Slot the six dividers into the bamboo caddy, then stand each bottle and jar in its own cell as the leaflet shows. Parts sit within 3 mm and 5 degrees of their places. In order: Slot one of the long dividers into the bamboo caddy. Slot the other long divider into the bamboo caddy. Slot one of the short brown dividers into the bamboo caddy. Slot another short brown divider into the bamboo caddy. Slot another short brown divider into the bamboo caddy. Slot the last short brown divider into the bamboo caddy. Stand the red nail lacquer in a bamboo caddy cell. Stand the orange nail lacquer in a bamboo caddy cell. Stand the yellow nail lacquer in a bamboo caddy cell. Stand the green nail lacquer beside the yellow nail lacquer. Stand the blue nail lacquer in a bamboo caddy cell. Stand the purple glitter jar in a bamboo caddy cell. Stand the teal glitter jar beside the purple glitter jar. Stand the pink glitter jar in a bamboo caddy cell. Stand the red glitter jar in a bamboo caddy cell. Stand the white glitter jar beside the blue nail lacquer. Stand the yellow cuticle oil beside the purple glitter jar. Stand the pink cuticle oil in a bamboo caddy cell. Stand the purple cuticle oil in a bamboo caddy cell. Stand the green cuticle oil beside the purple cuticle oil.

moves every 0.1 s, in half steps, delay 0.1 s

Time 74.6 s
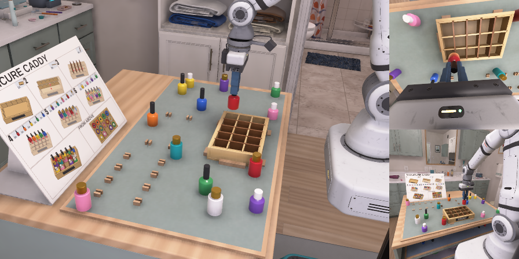C530 R536619506501600500473501404014e609507486

R467506397
R469510398
R471514402
R475520421
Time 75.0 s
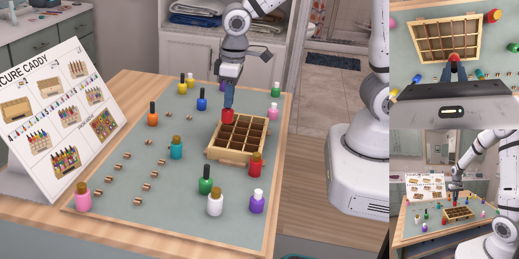C530 R530619485501600501473501404014e605508481

R481522445
R492518473
R497508491
hold
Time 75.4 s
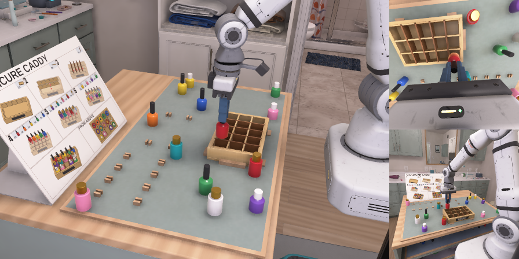C530 R526623472501600500474501404014e600509477

hold
hold
R500524500
R499546502
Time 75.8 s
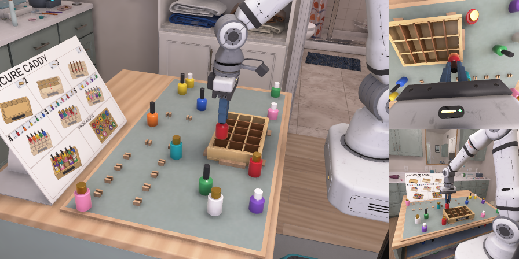C530 R526623472501600500473500404014e600509477

R499556502
R500550500
R501538498
R500528500
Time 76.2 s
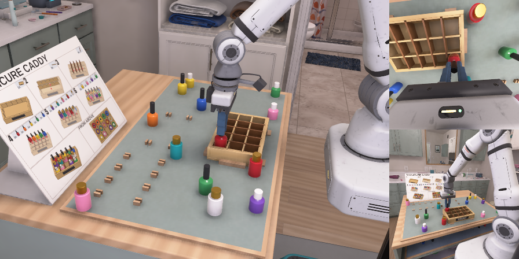C530 R526633472501600500473500404014e594512477

R500518500
R500512500500500500511
hold
hold
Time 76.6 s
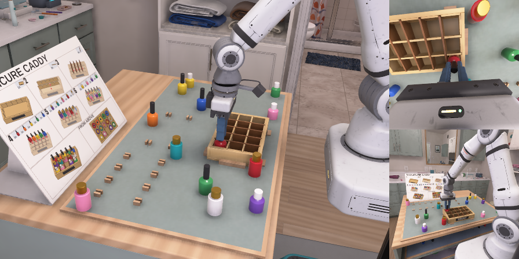C530 R526636472501600500473500404020e591513477

hold
hold
hold
R500472500
R499440502
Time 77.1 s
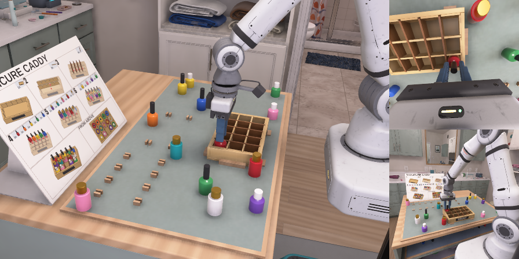C530 R526636472501600500473500404025e591513477

R492414509
R479408517500500500510
R454426537
R433454554
